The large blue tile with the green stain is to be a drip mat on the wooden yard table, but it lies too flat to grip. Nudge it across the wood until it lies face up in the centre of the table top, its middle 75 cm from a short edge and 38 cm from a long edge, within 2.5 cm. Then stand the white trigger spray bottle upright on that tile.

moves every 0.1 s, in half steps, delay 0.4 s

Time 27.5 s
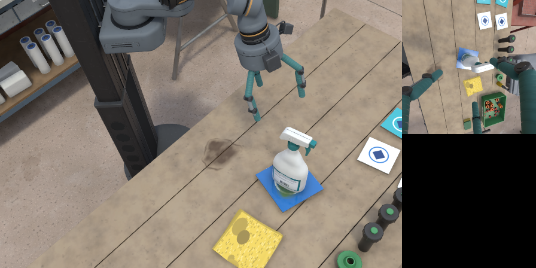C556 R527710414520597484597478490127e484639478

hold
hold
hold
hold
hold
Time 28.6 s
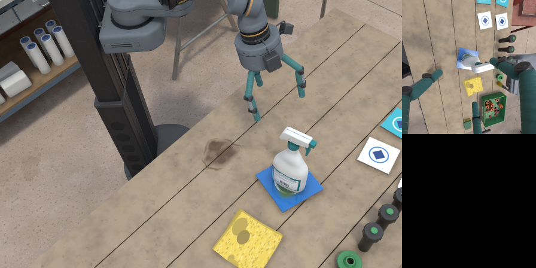C556 R527710414520597484597478490127e484639478

done
